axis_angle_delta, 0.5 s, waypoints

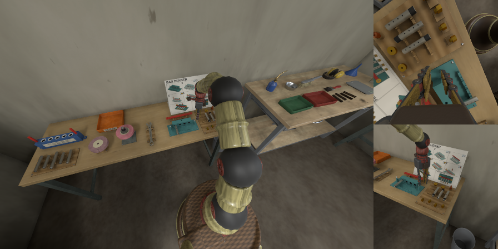R 660 -175 86, 0 1 -100, -85 53 0, 28. Camera 49 162 841, 58 -23 -78, -36 -93 0

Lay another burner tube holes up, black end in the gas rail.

position: 0.6 -9.1 -0.5; rotation: -0.01 0.01 -1.00 55.1
